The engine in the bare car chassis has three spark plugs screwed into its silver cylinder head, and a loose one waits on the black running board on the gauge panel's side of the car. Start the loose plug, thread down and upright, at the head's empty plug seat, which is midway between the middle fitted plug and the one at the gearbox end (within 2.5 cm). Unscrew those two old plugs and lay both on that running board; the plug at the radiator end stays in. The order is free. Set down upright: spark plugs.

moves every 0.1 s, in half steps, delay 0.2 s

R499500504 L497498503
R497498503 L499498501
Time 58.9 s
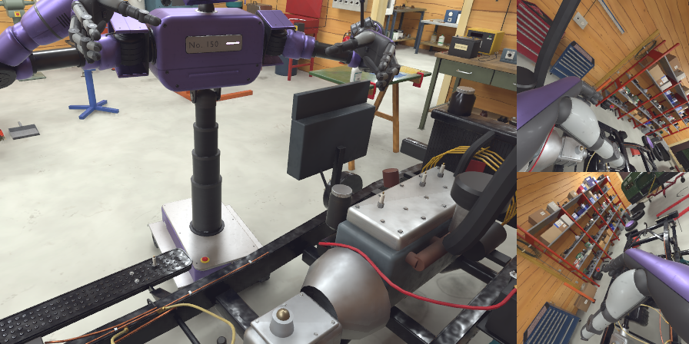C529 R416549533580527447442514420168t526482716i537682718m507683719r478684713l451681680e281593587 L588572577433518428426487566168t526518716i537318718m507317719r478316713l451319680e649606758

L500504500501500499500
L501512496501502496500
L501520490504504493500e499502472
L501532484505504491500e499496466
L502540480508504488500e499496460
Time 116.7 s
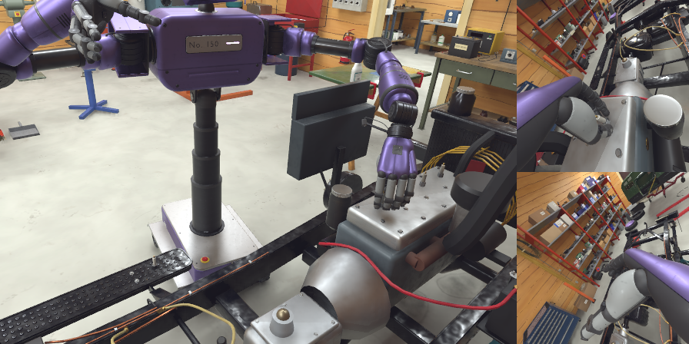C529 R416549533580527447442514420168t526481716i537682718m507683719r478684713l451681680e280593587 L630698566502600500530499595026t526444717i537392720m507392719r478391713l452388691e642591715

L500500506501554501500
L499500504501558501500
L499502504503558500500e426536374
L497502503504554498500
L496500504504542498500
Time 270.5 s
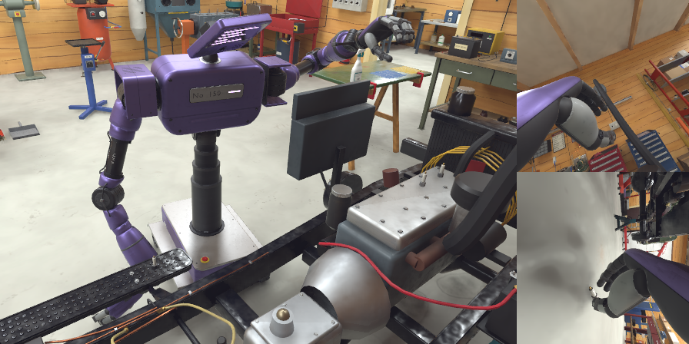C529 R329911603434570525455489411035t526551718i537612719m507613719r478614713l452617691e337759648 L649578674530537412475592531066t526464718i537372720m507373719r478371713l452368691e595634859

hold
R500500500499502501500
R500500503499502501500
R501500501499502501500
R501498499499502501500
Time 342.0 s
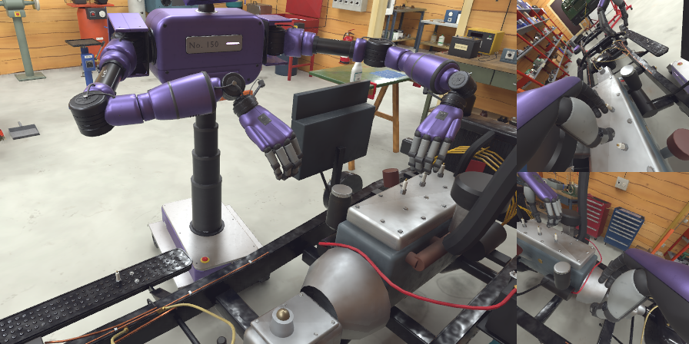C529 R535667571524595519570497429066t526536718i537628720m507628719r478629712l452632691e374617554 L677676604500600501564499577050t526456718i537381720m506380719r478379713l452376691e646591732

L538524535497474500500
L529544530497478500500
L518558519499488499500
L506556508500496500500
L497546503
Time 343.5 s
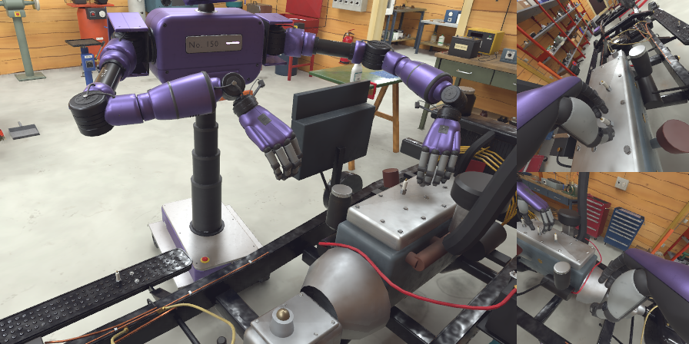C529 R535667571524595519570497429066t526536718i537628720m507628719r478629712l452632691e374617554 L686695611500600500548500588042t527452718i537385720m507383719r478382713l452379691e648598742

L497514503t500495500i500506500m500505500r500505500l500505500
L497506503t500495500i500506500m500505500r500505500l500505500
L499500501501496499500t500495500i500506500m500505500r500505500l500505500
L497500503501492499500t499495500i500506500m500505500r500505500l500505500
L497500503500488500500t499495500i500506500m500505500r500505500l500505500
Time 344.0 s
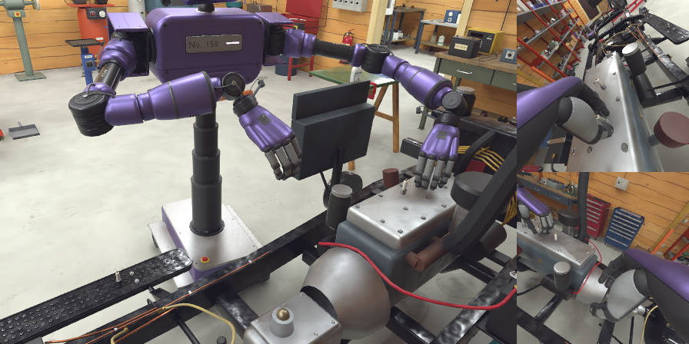C529 R535667571524595519570497429066t526536718i537628720m507628719r478629712l452632691e374617554 L687699612500600500551500586027t527445718i537394720m507391719r478390713l452387691e647601739

L497500503499488499500t500495500i500506500m500505500r500505500l500505500
L499500504497488500500t500495500i500506500m500505500r500505500l500505500
L500500503499488501500t500498500i500507500m500505500r500505500l500505500e495504476
L500500503500486500500t500499499i500502499m500505500r500505500l500505500
L500500503499482499500t501492498i500505498m500501499r500508500l500508500
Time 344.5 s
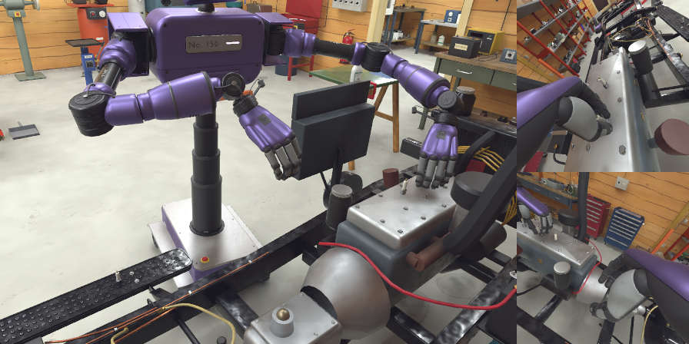C529 R535667571524595519570497429066t526536718i537628720m507628719r478629712l452632691e374617554 L686699611500600500541500591014t525440718i537401720m507398720r478398713l452395691e648599744

L499500504499474499500t503479494i499510496m500503498
L499500504499466499500t504467489i499516494m500506497
L499500501499460499500t506465487i498519493m500508496
L499500499499456499500i498519493m501508496r500501500e500484503
L499498499497458500500t508467488m501508496
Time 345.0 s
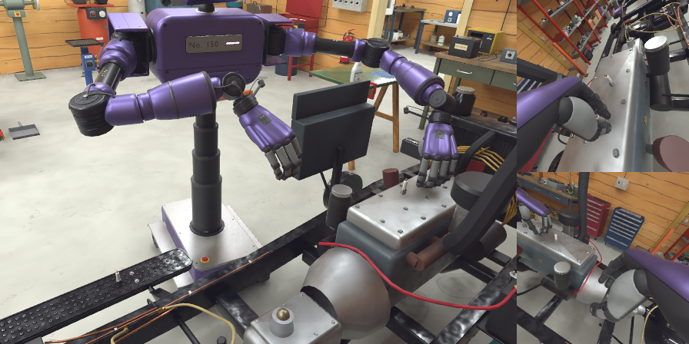C529 R535667571524595519570497429066t526536718i537628720m507628719r478629712l452632691e374617554 L686700612500600501515499599009t523436717i538404719m507400719r478406713l452403691e649595753

L500498497497462497500
L500498497499464499500
L499498499500466497500e499478469
L499498499500468497500
L499498499500468497500
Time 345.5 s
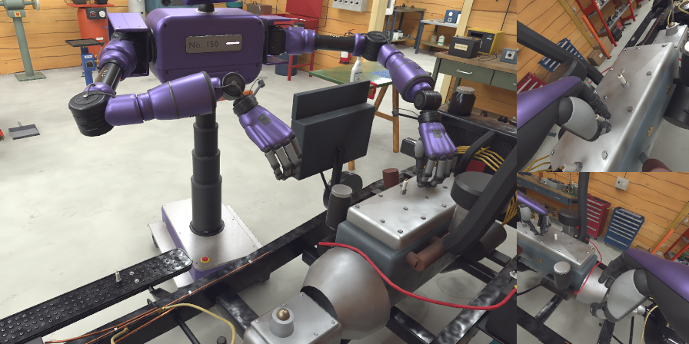C529 R535667571524595519570497429066t526536718i537628720m507628719r478629712l452632691e374617554 L686700611499600500477499597008t524436717i537404719m507400718r478407713l452403691e650588758

L499498499501466499500
L500498497501464499500
L500500497501462499500
L499500499501460499500e499496442
L500498497501454499500
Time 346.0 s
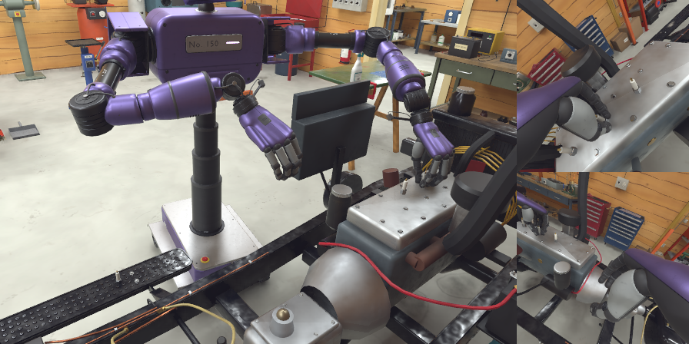C529 R535667571524595519570497429066t526536718i537628720m507628719r478629712l452632691e374617554 L686700611499600500445500584008t525436717i537404720m507400718r478407713l452403691e649585757

L500498497503446497500
L501498496504438498500t507467488i498519493e492502403
L503498497504432498500
L503498497506422500500e481500368
L504500496506414500500
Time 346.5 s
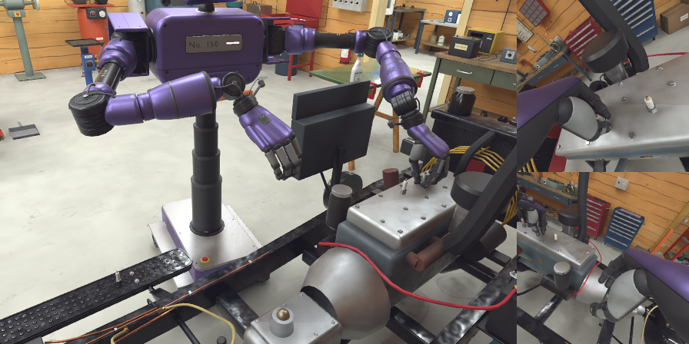C529 R535667571524595519570497429066t526536718i537628720m507628719r478629712l452632691e374617554 L686700610499600498413500549008t525436717i538403720m507400718r478407713l452403691e649584750

L506500497506408500500e461516333
L504500498506404500500
L504498498508406500500e438536325
L506498500508410500500
L504500501506420500500e426546344
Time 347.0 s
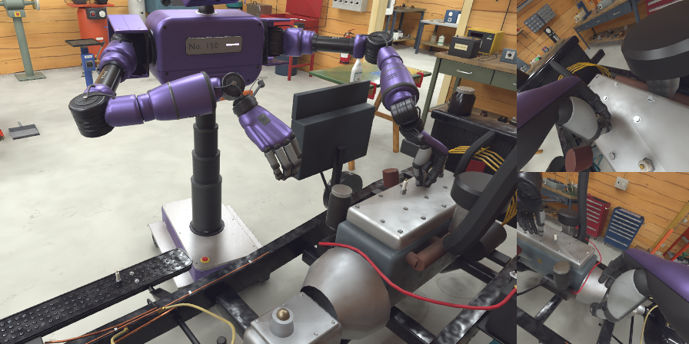C529 R535667571524595519570497428066t526536718i537628720m507628719r478629712l452632691e374618554 L687700610499600497410498457008t525436717i538404720m507400718r478407713l452403691e641586715

L502498504504428498500
L500498506504438498500
L500498506504448498500
L499496507501458499500
L496492510501466499500t508468488
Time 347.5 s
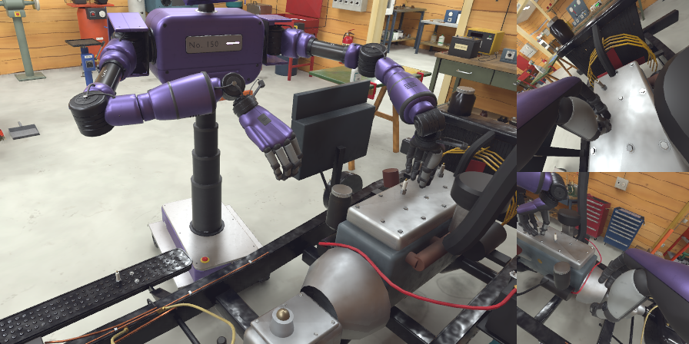C529 R535668571524595519570497428066t526536718i537628720m507628719r478629712l452632691e374617554 L688700610499600500456499410007t525435717i538404720m507400719r478407713l452403691e628595689

L496492510501480499500
hold
Li497520492
hold
L495492509500500500500t507472490i498518493m501508497
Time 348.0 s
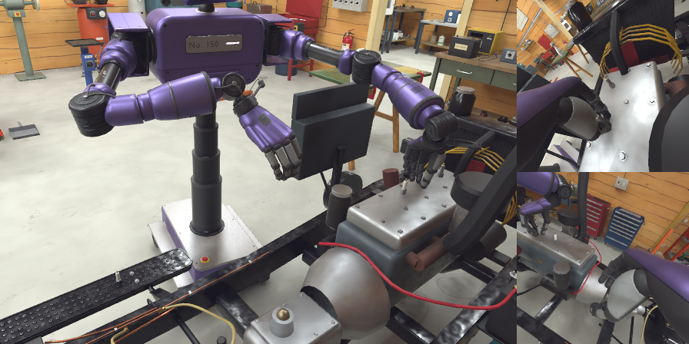C529 R535667571524595519570497429066t526536718i537628720m507628719r478629712l452632691e374617554 L688699610499600500471500404007t525435717i538403720m507400719r478407713l452403691e622598682

L495494509500504500500t503487496i499508497m500503499
L496498507500510500500t500501500i501500500m500499500
L497500506499520501500t500502500i500498500m500498500r500498500l500498500
L497500506499530501500t500503500i500497500m500496500r500496500l500496500
L497500503499542501500t500503500i500496500m500496500r500495500l500495500e510490512
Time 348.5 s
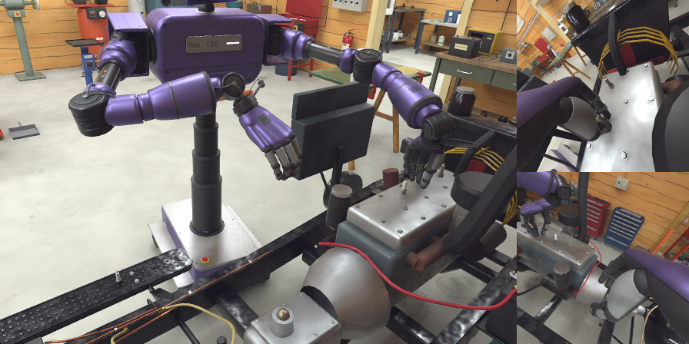C529 R535667571524595519570497429066t526536718i537628720m507628719r478629712l452632691e374617554 L688699610500600500464500407011t525437717i538402720m506399719r478406713l452402691e625597686

L497500500500554503500t500507500i500487500m500492500r500487500l500489500
L496500502500562503500t500507500i499488499m501493500r500488500l500489500
L496500502500568503500m501498500
L496500504500576503500i499498500e531484561
L494500503500586503500i500502501l500499500
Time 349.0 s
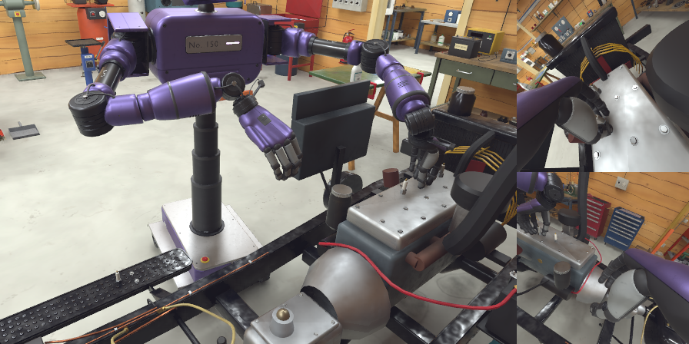C529 R535668571524595519570497429066t526536718i537628720m507628719r478629712l452632691e374617554 L688700609501600501422501438028t527444717i537389719m507390719r478392713l452389691e637588704

L493500504497594503500i500504500
L495500506497600503500t499502501e535496606
L495500509497598503500t500495499i500503499m500501500e528496605
L495500509496590504500t500488497i500505498m500503499e520508593
L496500507496580504500t501484496i500507498m500504499e514514573
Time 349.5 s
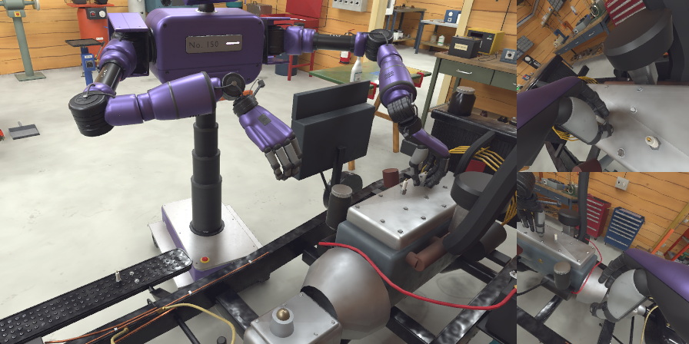C529 R535667571524595519570497429066t526536718i537628720m507628719r478629712l452632691e374617554 L687700609501600502401501514026t527444717i537392719m507392719r478391713l452388691e645583728

L499500507494570503500t501489497e509516552
Re507504501 L500498508494562503500t500493498i500502500r500505500l500505500e504504531
L502498507494554503500t498510503i500493503m500496502r501500500l500499500
L503498506494548500500t497512503i500491503r500499500l500499500e500506497
L503498506494542500500t497512503i500491503m500496502
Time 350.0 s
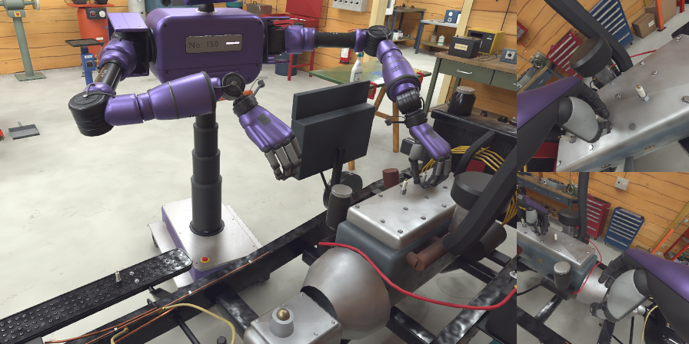C529 R535667571524595519570497429066t526536718i537628720m507628719r478629712l452632691e374617554 L685700610500600503435498576013t529436715i537398717m507395718r478394713l452390691e649582751

L503500506496536502500t499504501i500492502m500499500
L503502506497534503500t500499500
L502502504499534501500t500497499i501496501m500501499
L500502506499532501500t500497499
L499502507499532501500i501499501
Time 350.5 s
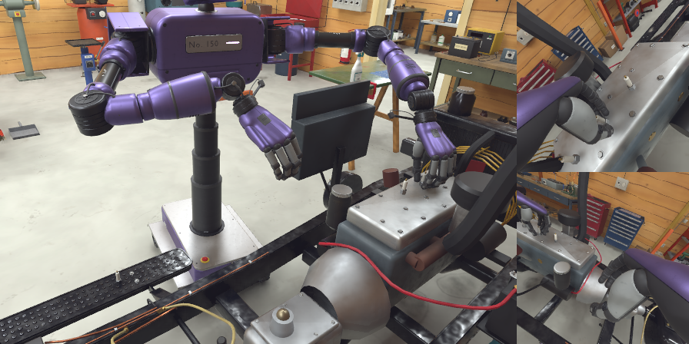C529 R535667571524595519570497429066t526536718i537628720m507628719r478629712l452632691e374617554 L686699611500600501470499595029t526446718i536390720m507392720r478391713l452388691e649584757

L500502506499534501500i501500500
L499502504499538501500i500502499e498536446
L499504504501542501500i500502499
L502502504501544501500i499502499
L499500504501548501500i500502499
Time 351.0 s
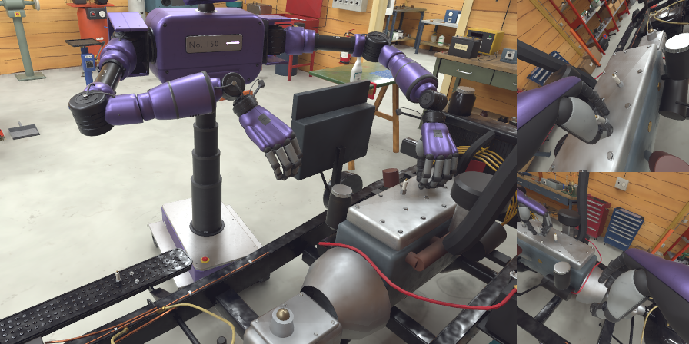C529 R535667571524595519570497429066t526536718i537628720m507628719r478629712l452632691e374617554 L686699611501600500506500600027t526444718i537389720m507392719r478391713l452388691e650590756

L499500504501552501500i500502499
L497500503501546501500
L499500501501534501500
L497500503503516500500
L497500503503504500500
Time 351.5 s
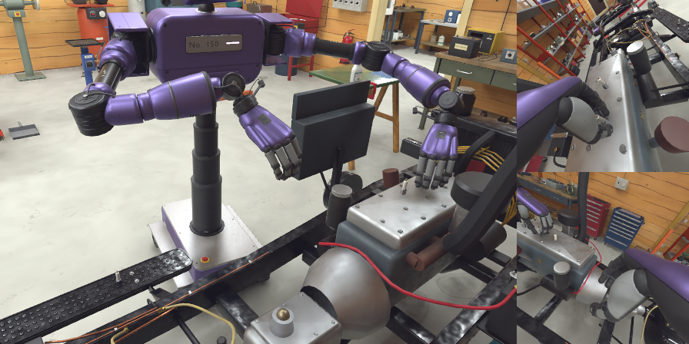C529 R535667571524595519570497428066t526536718i537628720m507628719r478629712l452632691e374617554 L686700612500600499549501587026t526444717i537392719m507392719r478391713l452388691e648599743

hold
hold
L499498501500494500500t501498500i500502500m500503500r500504500l500504500e493504461
L499498501500488500500t501497500i500503500m500505500r500505500l500505500
L497498503500484500500t501496500r500506500l500505500
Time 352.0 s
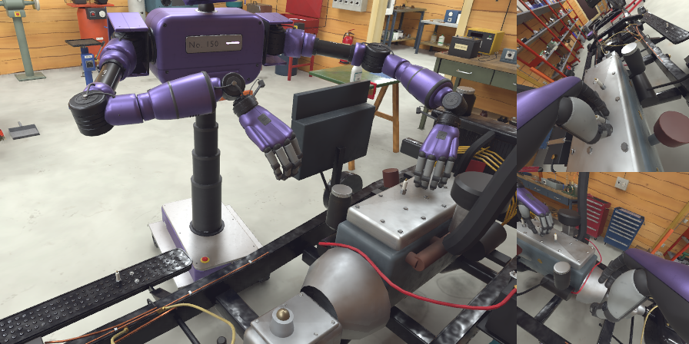C529 R535667571524595519570497429066t526536718i537628720m507628719r478629712l452632691e374617554 L686700612500600500552500586025t526443717i537392719m507393719r478392713l452389691e648599739

L499498504500482500500t500497500i500503500m500505500r500506500l500505500
L497498503497472500500t500502500i500503500m500505500r500506500l500505500
L497498500497460500500i500503500m500505500r500506500l500505500
L497498503497452500500i500503501m500505500r500506500l500506500
L497498503497452500500i500503501m499500500r500506500l500506500e502480513
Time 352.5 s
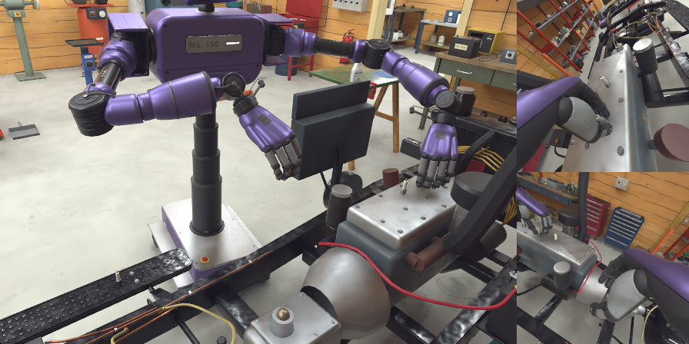C529 R535667571524595519570497429066t526536718i537628720m507628719r478629712l452632691e374617554 L686700611500600501529499596017t525442717i537398719m507400719r478402713l452397691e649595748

L497498503496456499500i500504500l500505500
L499500504499460499500i500505500m500499499
L497500503499462499500t501499500i500501500m501502499r500499500l501500500
L500500503499464499500t501491498i499503499m501504499l500499500
Re507504501 L499498504500468497500t502483496i499506497m500506498e497478468
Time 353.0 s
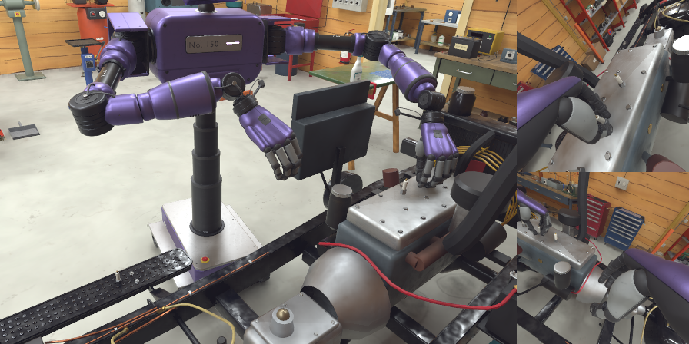C529 R535667571524595519570497429066t526536718i537628720m507628719r478629712l452632691e374617554 L686700611499600500487500599015t526443717i537404719m507400719r478407713l452404691e650587756

L499498504501468499500t502479494i499510496m500508497
L499498504501466499500e499494463
L497498503501466499500t501481494i499511496m501509497r500502500l500502500
L499498501501464499500e500510456
L499498501503460500500
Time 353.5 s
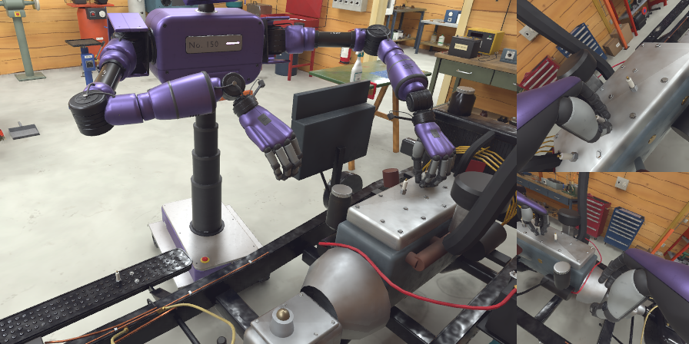C529 R535667571524595519570497429066t526536718i537628720m507628719r478629712l452632691e374616554 L686700610500600500458500591009t527438717i537404719m507400719r478406713l452403691e649582757

L499500501503452500500
L499500501503448500500
L499498501503440500500e493500411
Re506516503 L499498501503432500500
L500500500506422500500e481500370
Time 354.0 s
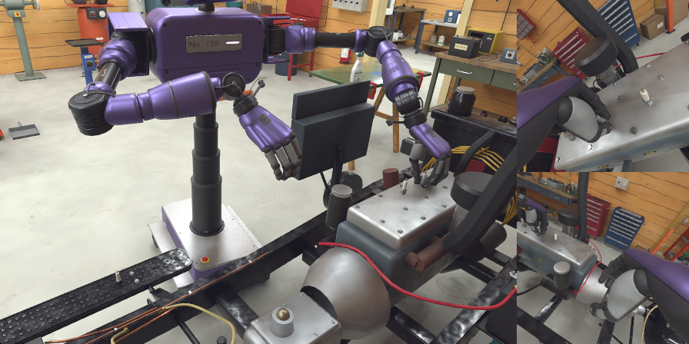C529 R535668571524595519570497429066t526536718i537628720m507628719r478629712l452632691e374616554 L686700610500600499423501563009t527438717i537404719m507401720r478408713l452405691e649583753

L500500500506412500500
L500500500507404501500e460508332
L500498500507402501500
L500498500507406501500
L499498501507412501500e433542337
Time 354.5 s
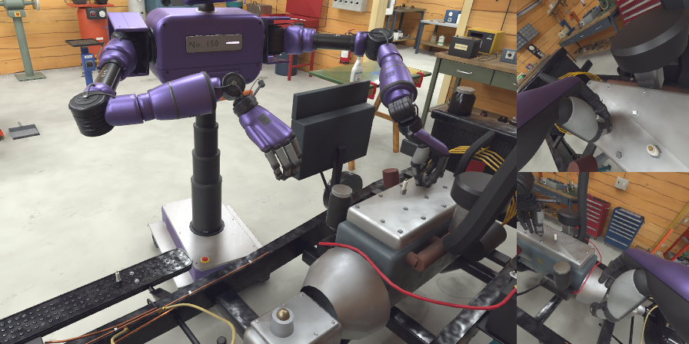C529 R535667571524595519570497429066t526536718i537628720m507628719r478629712l452632691e374617554 L688700610500600497403499477009t527438717i536405719m507401720r478408713l452405691e643583722

L496500502506420500500
L496500502506428500500e421546359
L496498502503438500500
L494496503503446500500
L493494504501454499500
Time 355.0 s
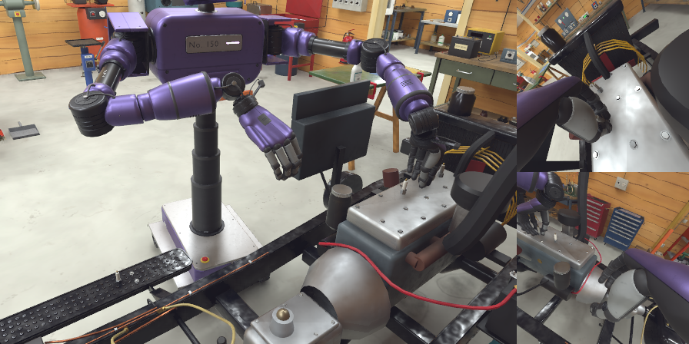C529 R535667571524595519570497428066t526536718i537628720m507628719r478629712l452632691e374617554 L688700610499600500445499416009t526438717i536404719m507401720r478408713l452405691e631590693

L493492504501464499500
L492490506501478499500
L490490505499492499500m500510495
hold
hold
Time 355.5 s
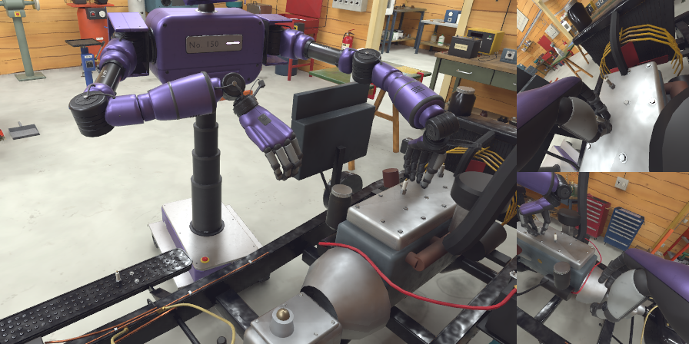C529 R535668571524595519570497429066t526536718i537628720m507628719r478629712l452632691e374617554 L689699610499600501472501404009t526438717i537404719m507400720r478408713l452405691e622597681

L493494504500508500500t500486496i500508498m501507497
L494498503500514500500t500495499i500503499m500502499
L494498503499524501500t500501500i500499500m500499500r500499500l500499500
L496498502499534501500t500502500i499498500m500498500r500497500l500497500e501498501
L494498500499546501500t499503500i500497500m500497500r500496500l500496500
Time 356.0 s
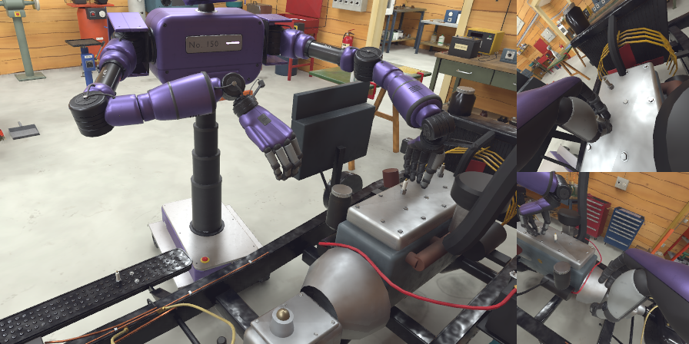C529 R535667571524595519570497429066t526536718i537628720m507628719r478629712l452632691e374617554 L688699610501600500462501407011t527439717i537403719m506400720r478408713l452405691e626594686

L494498500500556503500t499504500i500496500m500496500r500495500l500495500
L496498502500564503500t499506500i500491499m500491499r500488500l500490500e523480537
L496498502499570504500t500503500i500491499m501494499r500488500l500489500
L494498503499580504500i500493500r500490500l500490500
L496498504499590501500t500500501i500499501m500501500e539486588
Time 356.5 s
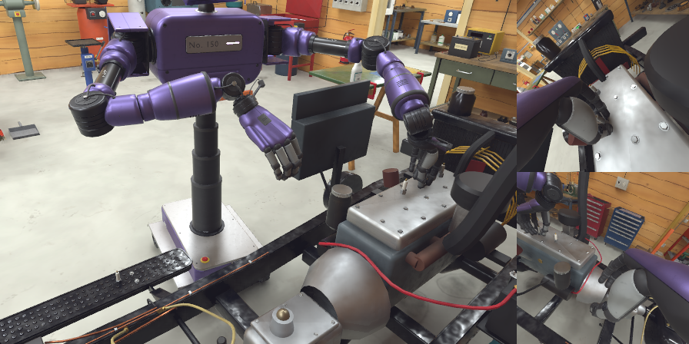C529 R535667571524595519570497429066t526536718i537628720m507628719r478629712l452632691e374617554 L688700609501600501418501442026t526444717i537393719m507391719r478395713l452393691e637584704

L496498507497596503500
L495498509497600503500e534498611
L496500507496596504500e526506604
L497500509496586504500t499501500e519514586
L497500509494576503500e511514568
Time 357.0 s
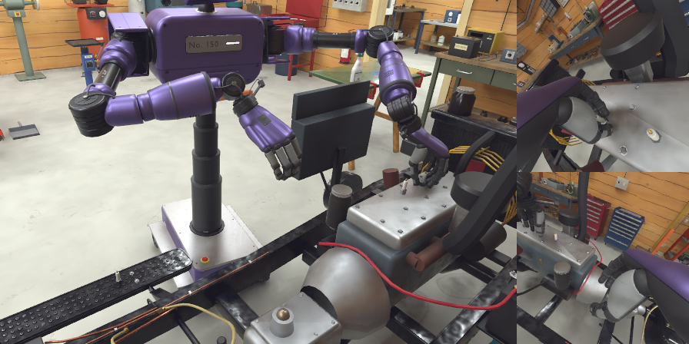C529 R535667571524595519570497429066t526536718i537628720m507628719r478629712l452632691e374617554 L686699610501600503405500530025t527444718i537392719m507392719r478391713l452388691e647579736

L497500509494568503500e506510546
L497500509494558503500e504514525
L500500506494550503500
R499498501500500500500 L502500507494544503500
L502500507497538503500
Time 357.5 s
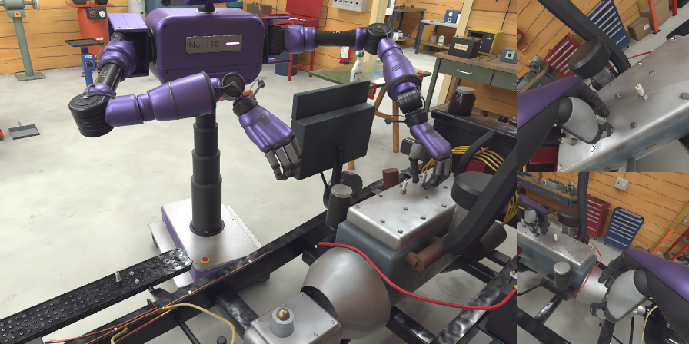C529 R535667571524595519570496429066t526536718i537628720m507628719r478629712l452632691e374617554 L686699610501600502442499582026t526445718i536392719m507392719r478391713l452388691e649580753

L503500506497534503500
L502500504499532501500
L502500507497532500500
R499498504 L500500506497532500500i501500500
L502498507499532501500
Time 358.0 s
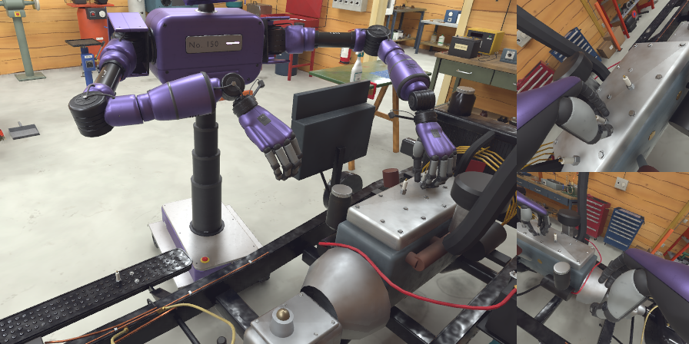C529 R535667571525595519570496429066t526536718i537628720m507628719r478629712l452632691e374618554 L686700611501600501476499597026t526445718i537392719m507392719r478391713l452388691e649584757

L502498504500534503500e497534456
L502498504499538501500
L502500504499540501500
L502500504500544503500i499500500
L500498503500550503500
